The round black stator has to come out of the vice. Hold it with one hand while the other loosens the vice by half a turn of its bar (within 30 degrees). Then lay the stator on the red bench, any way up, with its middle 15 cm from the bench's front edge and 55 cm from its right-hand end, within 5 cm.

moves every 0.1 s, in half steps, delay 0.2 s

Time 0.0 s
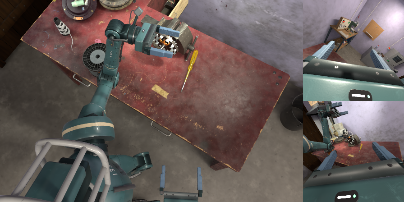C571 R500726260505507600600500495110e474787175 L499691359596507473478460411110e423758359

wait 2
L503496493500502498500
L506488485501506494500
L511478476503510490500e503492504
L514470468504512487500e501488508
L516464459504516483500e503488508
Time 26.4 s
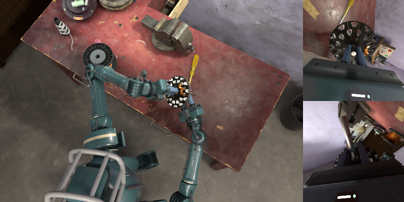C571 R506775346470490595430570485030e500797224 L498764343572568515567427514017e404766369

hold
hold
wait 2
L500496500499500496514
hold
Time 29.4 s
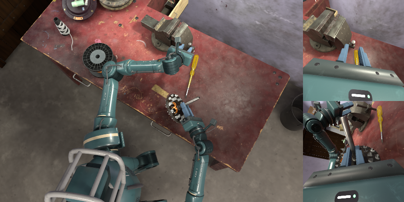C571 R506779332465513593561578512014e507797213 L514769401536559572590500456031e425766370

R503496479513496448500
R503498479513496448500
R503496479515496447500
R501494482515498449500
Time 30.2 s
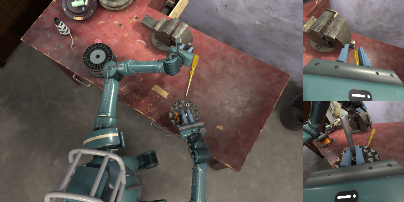C571 R507779325475522594597509523014e511795204 L514769401536559573590501456031e426766370

hold
R500492498502500500500
hold
hold
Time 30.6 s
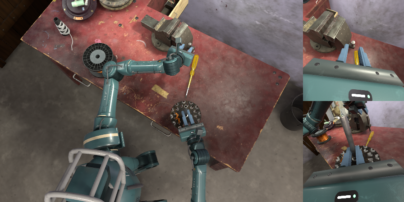C571 R507780324476521595597500524014e512795202 L514769401536559573590501456031e426766370

hold
hold
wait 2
L512516527500500500497
L524534551
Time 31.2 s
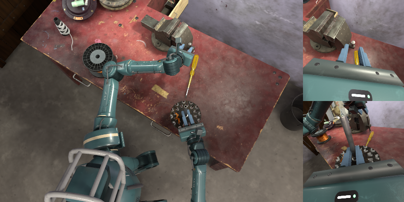C571 R507779324476521595597500524014e512795202 L514769401536559573590501456031e426766370

L524538551
L515524532
L506510515
hold
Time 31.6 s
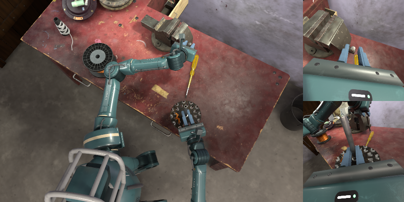C571 R507779324476521595597500524014e512795202 L518776410535559572590501456028e427767370

L500498500
L500498500500500498473
hold
L498498498
hold
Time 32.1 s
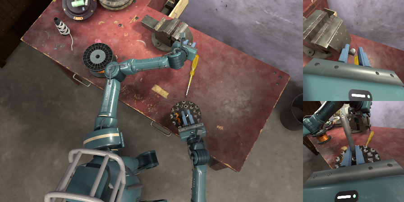C571 R507779324476521595597500524014e512795202 L518777411536559572590500456027e428768370

hold
hold
L497498496
L492502487
L484508476
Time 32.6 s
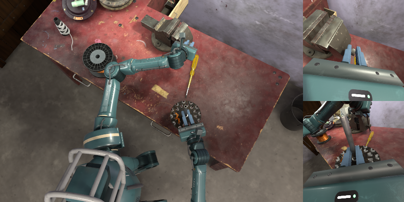C571 R507779324476521595597500524014e512795202 L518777411536559573590500456014e427768370

L477524467
L475538463
L479548467
L482554474
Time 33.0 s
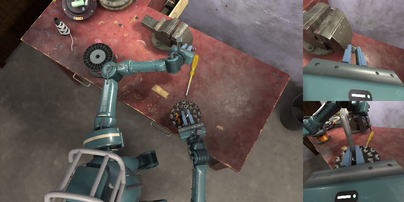C571 R507779324476521595597500524014e512795202 L515780407537558573590499456015e424768371

L487558480
L492560485
L499560494
L504560501
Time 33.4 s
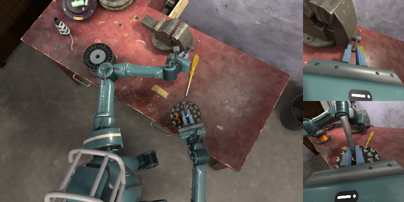C571 R507779324476521595597500524014e512795202 L512791402537558573590499456015e419770371

L509556509
L514552516
L517546518
L517538520
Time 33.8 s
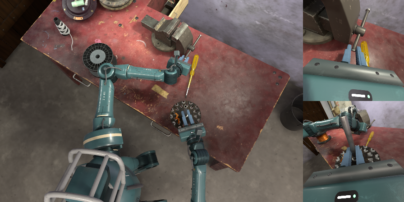C571 R507779323476521595597500524014e512795202 L513801403537558573589499455015e418771371

L514520516
L510510511
hold
hold
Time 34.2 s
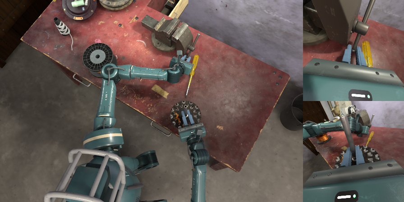C571 R507779324476521595597500524014e512795202 L516807407536559572589500455015e421773371

hold
L504502499500498502510
L504500497500498502506
L498486486500500500500
L488464475
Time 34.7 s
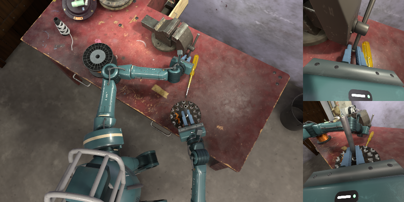C571 R507779324476521595597500524014e512795202 L516807407536559573590500456016e422773370

L481440466
L477434467
Re513474490 L483456478
R498494498e523448480
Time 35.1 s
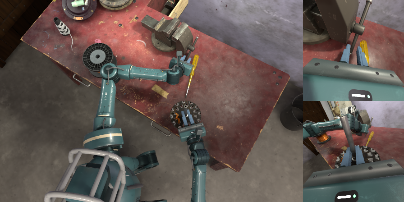C571 R507779324476521595597500524014e512795202 L515801403536559573589500455021e420772371

Re525434478
Re521428481
Re516432486
R502492498e511438490
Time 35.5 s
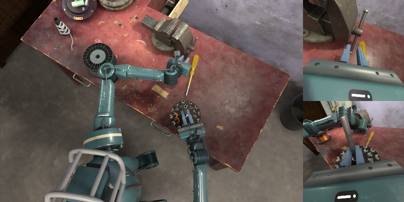C571 R507780324476521595597500524014e516787199 L512796400536559573590500456021e419771371

Re507442495
Re505446495
Re502454498 Le500498502
Re500462498
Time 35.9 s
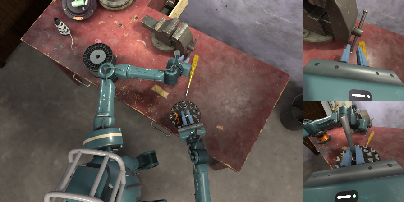C571 R507779324476521595597500524014e518773196 L513796400536559573590500456021e419771371

R500492498e498462502
Re498468500
Re498472498
Re498476498
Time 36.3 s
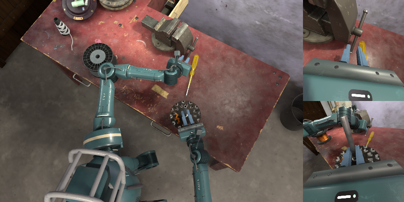C571 R507780324477521595597500524014e518764196 L513796400536559573590500456021e419771371

Re496474503
hold
R498492498e496478503
R494494503502498500500e495480507 L496486499500500500520
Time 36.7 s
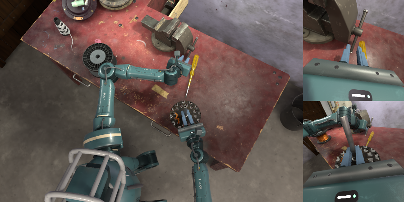C571 R507780324477521595597500524014e517758197 L513796400536559573590500456021e419771371

R482496515505500495500e496496515 L486454498
R466500529509502491500 L476422499
R452504543512502486500 L471406506
R443506553514502484500 L469404512
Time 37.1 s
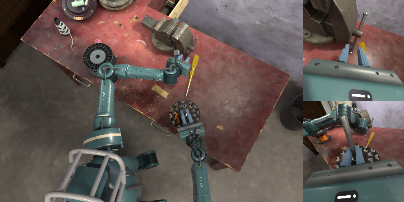C571 R506780325477521595597498524014e516755199 L511792400536559573590500456031e418770371

R443506555514502484500 L470404516
R441504553514502484500 L470404518
R441506553516502482500 L471402520
R443506551516502482500 L474410518
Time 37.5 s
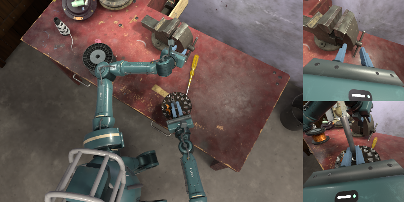C571 R495782336481515597597485521014e514763209 L505772402536559572590500455041e416767371

R448506548514502484500 L478422515
R450508548512502486500 L481440511
R456512543510502486500 L491470505
R465516537508502489500
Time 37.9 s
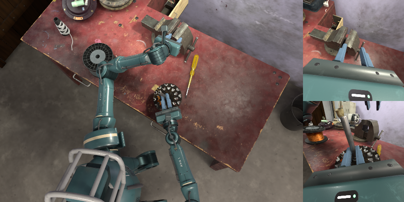C571 R483785347485508598594471517014e509772220 L499753406536559572590500455041e419765371

R476522530507500493500 L500498498
R489528520e476554516
R495524511e479560505
R497514505e482558499
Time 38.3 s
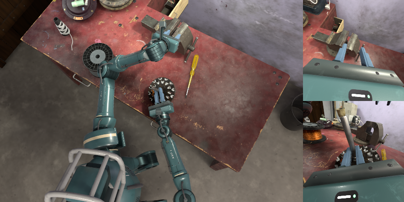C571 R476790356486505599592463515014e502781229 L498749407536559572590500456041e420764371

R494502499
hold
hold
hold
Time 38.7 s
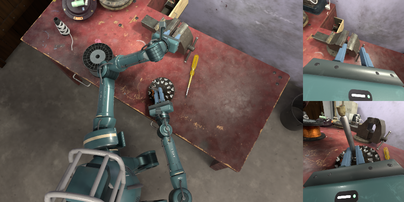C571 R476794357486505599592463515014e499790229 L498749407536559573590500456041e420764371

hold
hold
hold
hold
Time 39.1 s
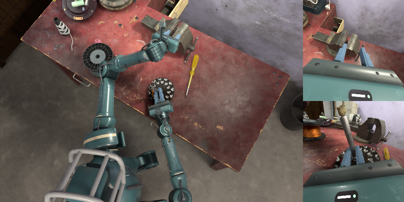C571 R476794357486504599592463515014e499791229 L498749407536559573590500456041e420764371

hold
R500494500
hold
hold
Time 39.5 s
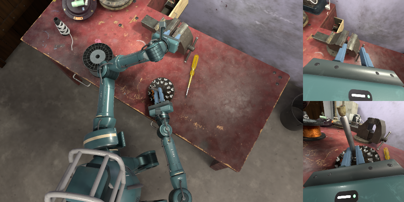C571 R476794357486504599592463515014e499791229 L498749407536559573590500456041e420764371

hold
hold
hold
hold
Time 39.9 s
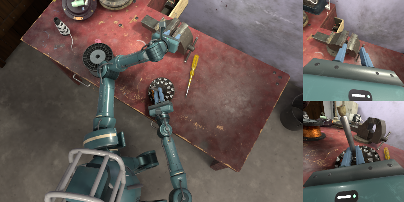C571 R476794357486505599592463515014e499790229 L498749407536559573590500456041e420764371

hold
R500498500
R500500500504500499520
hold
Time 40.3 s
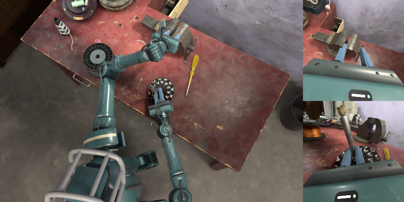C571 R476794357486505599592463515014e499790229 L498749407536559573590500456041e420764371

hold
hold
R501502496
R503496481
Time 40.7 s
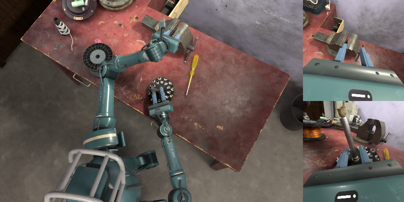C571 R475794358486503599592462514034e498792229 L498749407536559573590500456041e420764371

R505490463
R510484442
R514480431500500500506
R518470429
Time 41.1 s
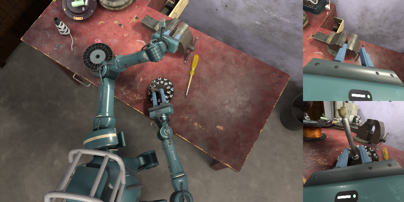C571 R476793353486503599592463514034e501792226 L498749407536559573590500456041e420764371

R522458428e543468435
R526448430e541456435 Le496494501
R527446434e536448438
R522454444e527456446
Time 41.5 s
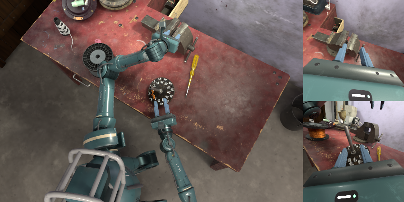C571 R480787338486503599592463514040e511788212 L498749407536559573590500456041e420764371

R518464457e518464457
R509480478e509476478
R503492493e503490493
Re500502500
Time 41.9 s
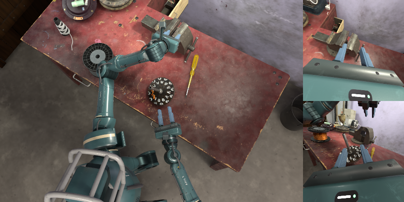C571 R485777326486503599592463514040e517779201 L498749407536559573590500456041e419763371

hold
hold
hold
hold
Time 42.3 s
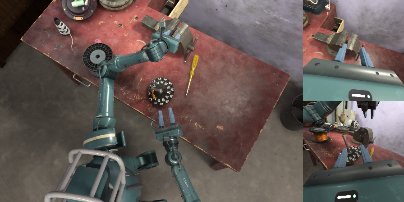C571 R485776325486503599592463514040e517777200 L498749407536559573590500456041e420763371

hold
hold
R500500502
hold
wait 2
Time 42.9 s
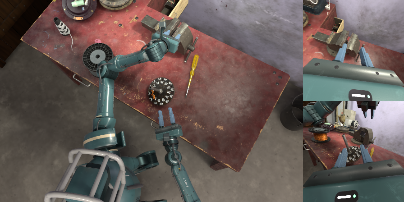C571 R485776325486503599592463514040e517778200 L498749407536559573590500456041e420763371

hold
hold
hold
hold
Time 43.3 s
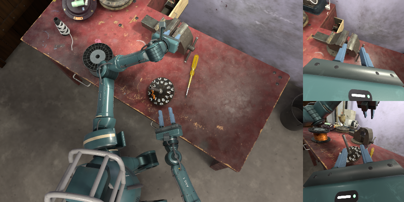C571 R485776325486503599592463514040e517778200 L498749407536559573590500456041e420763371

hold
hold
hold
hold
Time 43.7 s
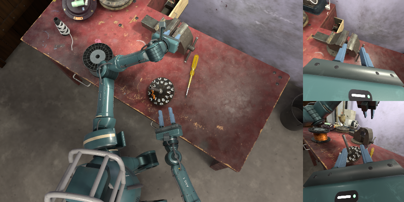C571 R485776325486503599592463514040e517778200 L498749407536559573590500456041e420763371

done
